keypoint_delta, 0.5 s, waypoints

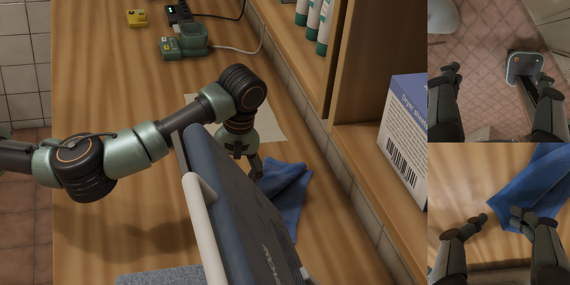R 63 849 989, -3 100 2, 100 3 1, 38, tips 0 -28 145, 12 27 147, -12 27 147. L -812 899 1530, 0 100 0, 84 0 -55, 126, tips 0 75 145, 12 -74 147, -12 -74 147. Camera 917, 2 60 80, 100 -3 0

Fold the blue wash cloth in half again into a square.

R498545526491498469498498446t500500500i500500499m500500500 L500500500500500500500500500
